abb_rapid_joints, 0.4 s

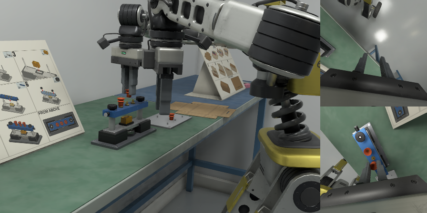R joints 88 16 -80 95 -91 100 26, 419 -13 141, 0 0 -100, 79 -62 0, 18. L joints 92 79 -76 134 101 -101 -110, 301 288 167, 0 0 -100, -25 97 0, 36. Torso joints 405. Base. Camera 255 1020 331, 7 -97 -22, -100 -8 5
T_ROB_R: MoveAbsJ [88.1,16.2,-80.3,94.6,-90.9,99.5,26.2], vmax, fine, tool0;
T_ROB_R: g_MoveTo 17.7;
T_ROB_L: MoveAbsJ [92.0,78.8,-76.2,133.7,101.2,-101.0,-109.7], vmax, fine, tool0;
T_ROB_L: g_MoveTo 35.8;
Set_torso [405.3];
Set_base [0.0,0.0,0.0];

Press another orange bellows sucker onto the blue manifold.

T_ROB_R: MoveAbsJ [87.3,15.5,-81.0,93.2,-92.0,98.6,25.5], vmax, fine, tool0;
T_ROB_R: g_MoveTo 0.3;
Set_base [-0.1,0.0,0.0];
